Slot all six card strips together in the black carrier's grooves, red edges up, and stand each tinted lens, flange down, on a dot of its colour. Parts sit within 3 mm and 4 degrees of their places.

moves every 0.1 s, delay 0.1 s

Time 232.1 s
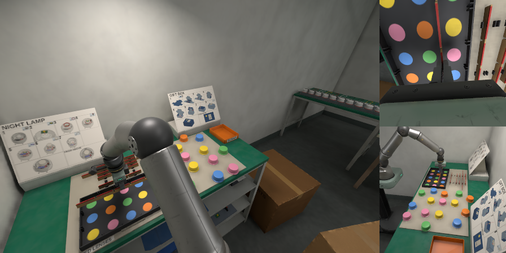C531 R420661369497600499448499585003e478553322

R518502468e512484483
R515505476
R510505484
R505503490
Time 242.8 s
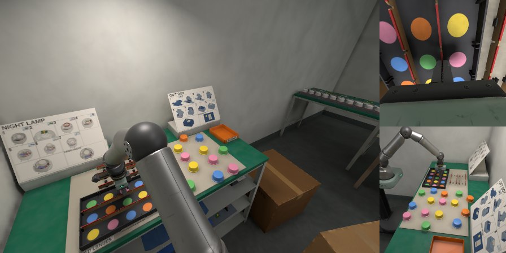C531 R420672371500600500448500586002e474558325

R500500500500500500500
hold
hold
hold
R499500500500500500516
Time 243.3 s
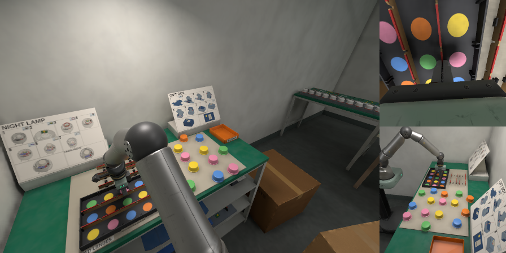C531 R420672371500600500448500586002e474558324

hold
hold
hold
R500498500
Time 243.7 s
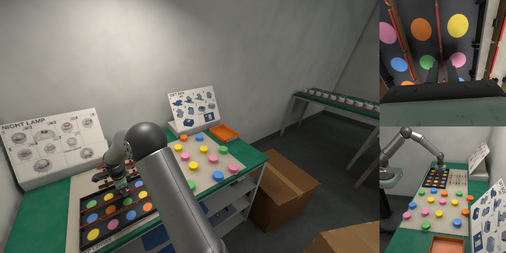C531 R420672371500600500448500586018e474558324

R500494500
R500487501
R498479504
R494477510
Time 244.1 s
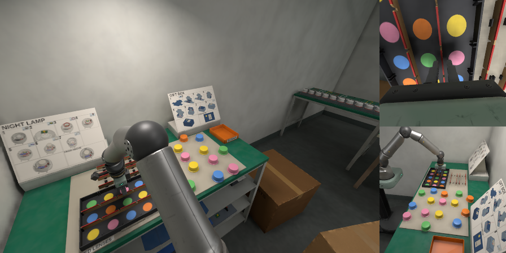C531 R420668371500600500448500586018e475557324

R488485520
R482495530500500499500
R478501536
R478505536
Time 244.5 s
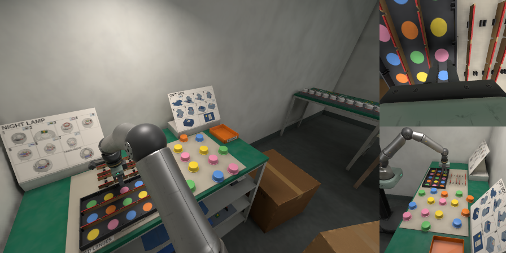C531 R412662383501600500448501586018e472564329

R481512532
R486515524
R491512515
R495507508
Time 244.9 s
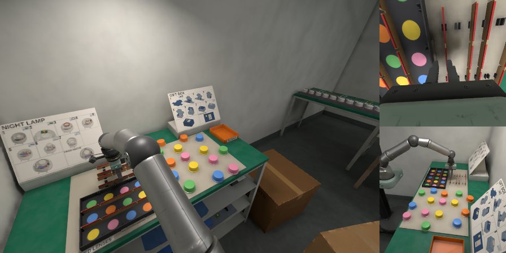C531 R406668394501600499448501586018e466577336

R497504504
R499501501
hold
hold
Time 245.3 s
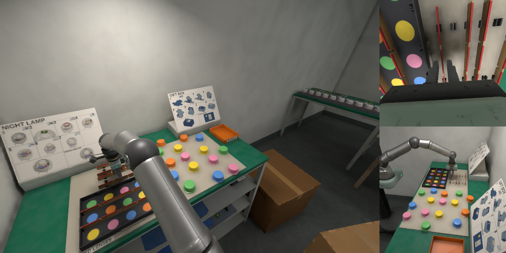C531 R405669395500600500448500586018e465578336

R501505500
R501510500
R501513500
R500512500
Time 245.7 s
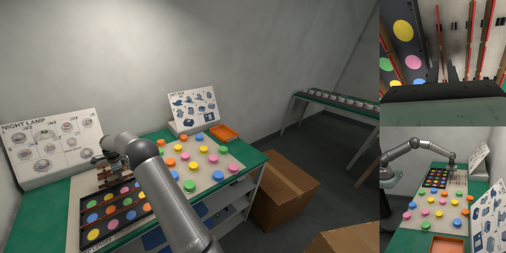C531 R405672395500600500448500586018e465580337

R500508500
hold
hold
R500500500500500501482
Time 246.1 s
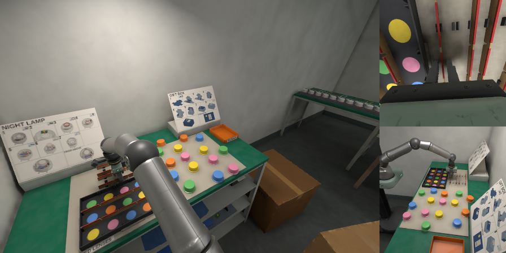C531 R405674395500600500448500586018e465581337

hold
R500500500500500500500
hold
hold
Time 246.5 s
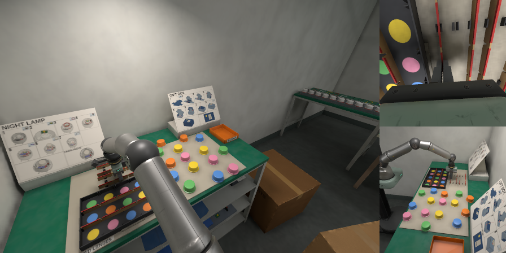C531 R405674395500600500448500586003e465580337

hold
R500493500
R500485500
R500476499500501500500
R500472498500502500500
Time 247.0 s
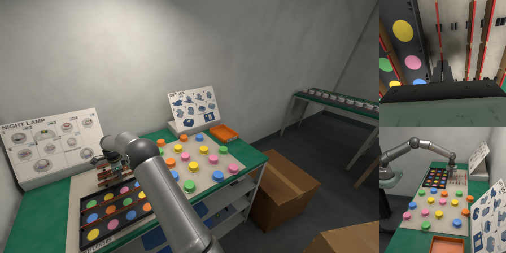C531 R405670395500600500448500586003e465579337

R499477494500508500500
R499487489500514500500
R498495485500517501500
R498499481500518501500
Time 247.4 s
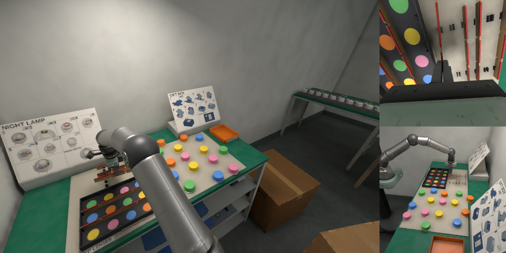C531 R405661391499600500466499594003e467571332

R498500480500518501500
R498500480500519501500
R498500481500519500500
R497500480500519501500
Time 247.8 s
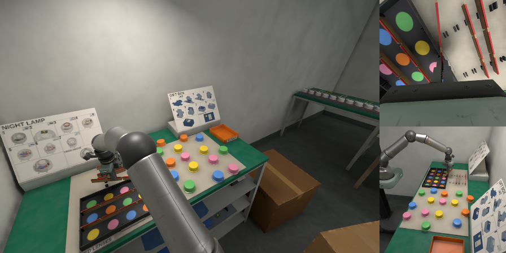C531 R404661382498600501494499600003e466565325

R498500480500518501500
R498499480500518501500
R497500480500519501500
R498500481501519500500
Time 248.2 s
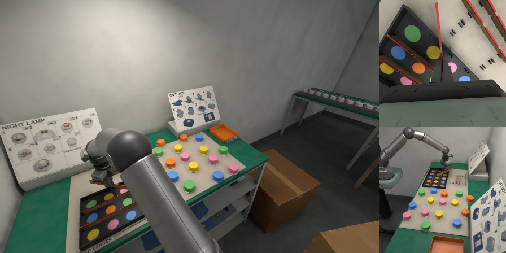C531 R403661373497600502523499597003e465560319

R498500481500519501500
R498500480500519501500
R498500480500518501500
R497500480500518501500
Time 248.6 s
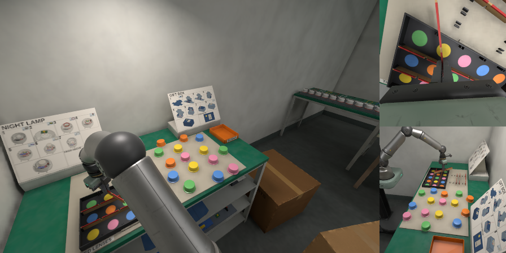C531 R402661365496600504548499588003e464557313

R498500480500519500500
R498499480500519501500
R498500481500519501500
R498501482500518501500
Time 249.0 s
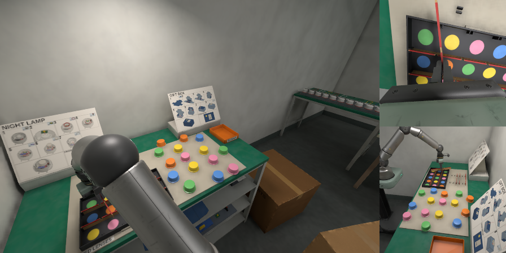C531 R401661355496600505574500568003e462554304

R498503484500515501500
R499504487500512500500
R499504492500508500500
R499504495500503500500
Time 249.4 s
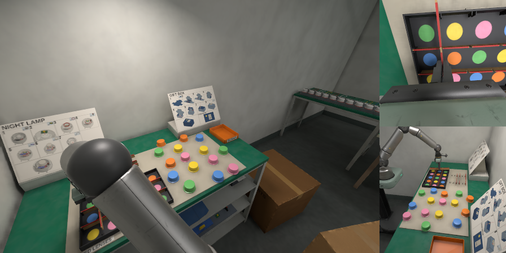C531 R400663349496600506585500552003e461553300

R500502499500501500500
R500501500
hold
hold
R501504500
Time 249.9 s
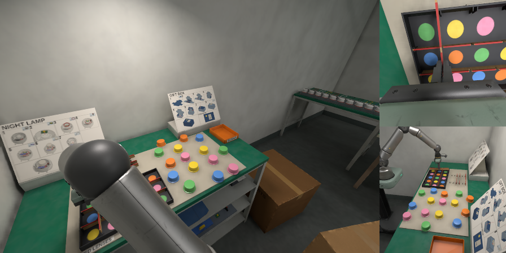C531 R400663349496600506586500552003e461553300

R501508500
R501510499
R501509499e495503498
R501506498
